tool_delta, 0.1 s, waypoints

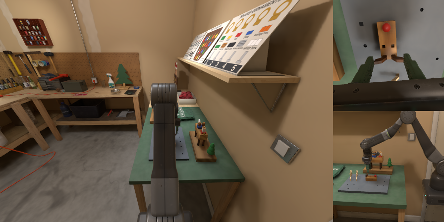R 49 575 714, 0 100 0, -100 0 -6, 58. Base. Camera 693, 0 47 88, 100 0 0

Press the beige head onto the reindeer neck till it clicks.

R500500500500500500500 B500500500
